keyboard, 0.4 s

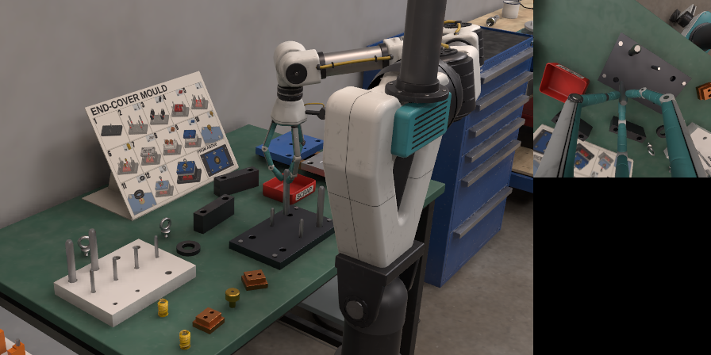R 68 752 1632, 0 100 0, -62 0 -79, 10, tips 0 -10 198, 12 7 199, -9 5 199. Base. Camera 1735, 1 42 91, 100 -3 0

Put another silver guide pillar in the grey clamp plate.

> d8 f2 w13 x10
